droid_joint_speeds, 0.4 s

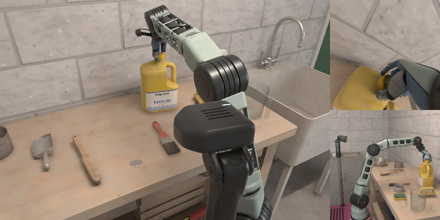R joints -33 16 -39 74 -7 60 29, 917 -63 1141, 1 0 -100, 88 -47 1, 17, tips 8 15 105, 23 62 105, 4 27 80, -12 70 102, -24 81 89. Camera -75 411 1560, 75 -39 -54, -46 -89 1

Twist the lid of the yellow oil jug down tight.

[0.00, 0.00, 0.00, 0.00, 0.00, 0.00, 0.00, 0.22, -0.015, -0.045, -0.010, 0.001, 0.025, 0.000, 0.001, 0.005, -0.001, -0.002, 0.011, 0.000, 0.000, 0.000, 0.000]
